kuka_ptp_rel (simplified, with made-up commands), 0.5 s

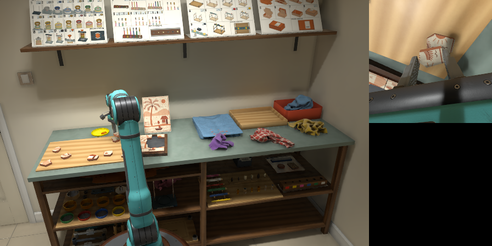R joints -49 6 102 1 72 60, 487 486 70, -1 1 -100, 21 98 0, 47. Base. Camera -784 -725 905, 79 45 -42, 48 -88 -3

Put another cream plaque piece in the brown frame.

PTP_REL {A1 10.87, A2 -1.48, A3 1.97, A4 0.17, A5 -0.61, A6 12.71}
GRIP(40.5)
